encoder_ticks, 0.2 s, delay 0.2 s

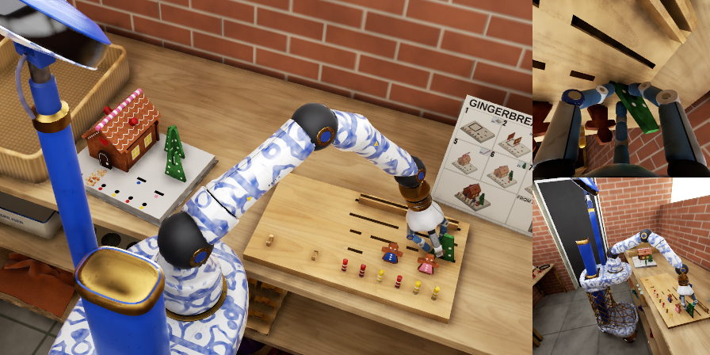R joints 31 58 -15 79 -13 28 62, 489 -460 855, 2 -42 -91, 4 -91 42, 24, tips 0 -20 146, 18 10 147, -17 10 146. Torso joints 576. Base. Camera -697 -444 2216, 65 24 -72, 38 -92 3
2396,2706,1878,2948,1895,2371,2751,24,0,-20,146,18,10,147,-17,10,146,576,0,0,2048

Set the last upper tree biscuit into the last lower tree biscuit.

2396,2706,1878,2948,1895,2371,2750,14,0,-15,146,13,8,147,-13,8,146,576,0,0,2048
